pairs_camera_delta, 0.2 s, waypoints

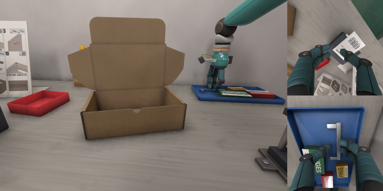R 309 -36 600, 1 93 36, 8 -36 93, 21, tips 0 -19 146, 12 18 146, -12 19 147. L -369 -42 244, 7 91 40, -81 28 -51, 24, tips 0 21 145, 12 -20 146, -12 -20 146. Base. Head -42 21. Camera 210, 0 -93 -36

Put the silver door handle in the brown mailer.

R: position x=+0 y=+0 z=+2 rotation rx=-0.9 ry=+0.2 rz=+0.0 grip=-1 thumb thumb_x=+0 thumb_y=+0 thumb_z=+0 index index_x=+0 index_y=+0 index_z=+2 middle middle_x=+0 middle_y=-1 middle_z=+0 | L: position x=+0 y=+0 z=+0 grip=+1 thumb thumb_x=+0 thumb_y=+0 thumb_z=+0 index index_x=+0 index_y=-1 index_z=+0 middle middle_x=+0 middle_y=+0 middle_z=+0 | base forward=+0 left=+0 turn_left=+0.0
